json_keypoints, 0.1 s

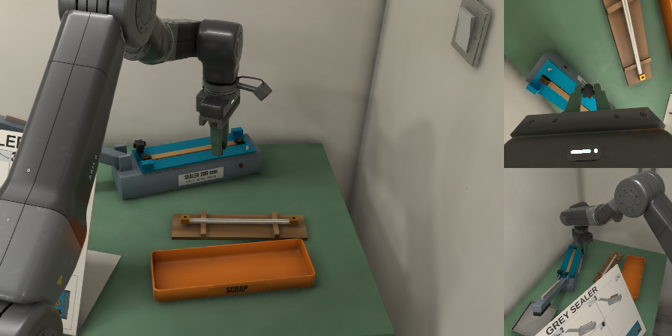R 740 49 108, 1 0 -100, -100 -9 -1, 24. Base. Camera -238 -389 780, 78 29 -56, 38 -92 5
{"arm": {"points": [738.9, 48.9, 228.3, 761.6, 50.8, 108.5, 718.0, 46.7, 108.1]}, "base": [0.0, 0.0, 0.000]}

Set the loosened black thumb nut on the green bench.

{"arm": {"points": [714.1, 57.5, 213.5, 723.9, 53.9, 93.5, 705.3, 61.8, 93.5]}}
